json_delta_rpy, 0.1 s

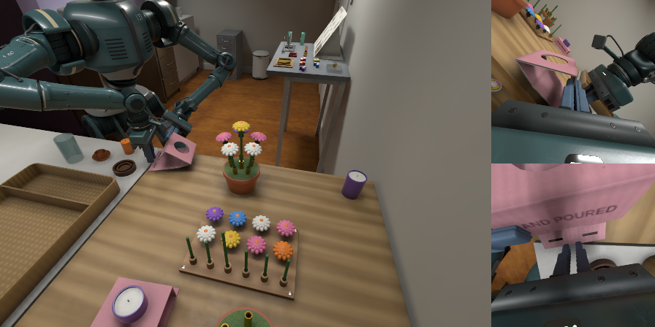R 362 -200 15, 0 0 -100, 57 -82 0, 12. L 390 -129 64, 54 -84 1, -67 -42 62, 2. Base. Camera 980 -561 517, -42 65 -64, 84 54 1

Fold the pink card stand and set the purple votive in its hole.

{"left": {"position": {"x": -2.1, "y": -0.2, "z": -3.9}, "rotation": {"roll": 2.2, "pitch": -3.3, "yaw": 0.0}, "grip": 0.00}}
